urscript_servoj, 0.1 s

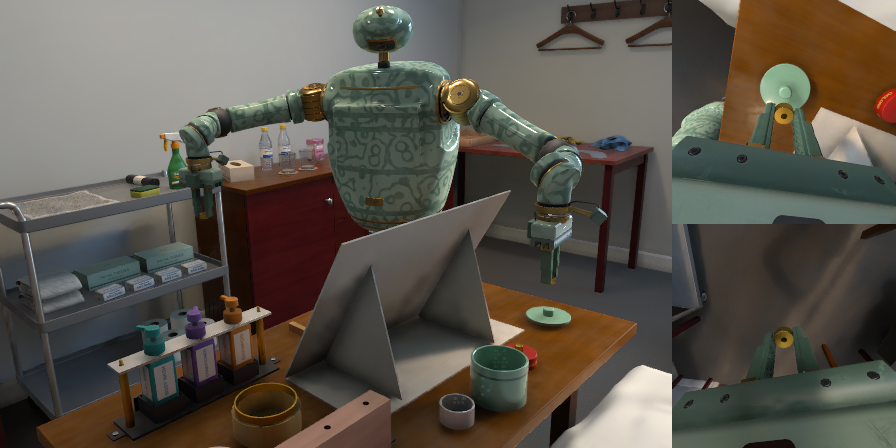R joints 82 56 -78 94 116 -109 65, 511 -337 156, 1 -2 -100, -12 99 -2, 23. L joints 37 62 -20 75 101 -115 -63, 459 560 96, 1 1 -100, 99 -13 1, 23. Torso joints 318. Base. Camera 1643 773 534, -82 -50 -27, -51 86 -4
servoj([1.4325, 0.9774, -1.3548, 1.6370, 2.0186, -1.9110, 1.1378]) # right
rq_move(201) # right
servoj([0.6482, 1.0740, -0.3470, 1.3105, 1.7606, -2.0137, -1.0992]) # left
rq_move(201) # left
set_torso([0.318])
set_base([0.000, 0.000, 0.0000])

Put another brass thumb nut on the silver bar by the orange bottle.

servoj([1.4340, 0.9769, -1.3556, 1.6388, 2.0196, -1.9128, 1.1409]) # right
rq_move(212) # right
servoj([0.6478, 1.0742, -0.3460, 1.3086, 1.7608, -2.0130, -1.1017]) # left
rq_move(212) # left
set_base([0.011, -0.010, 0.0220])
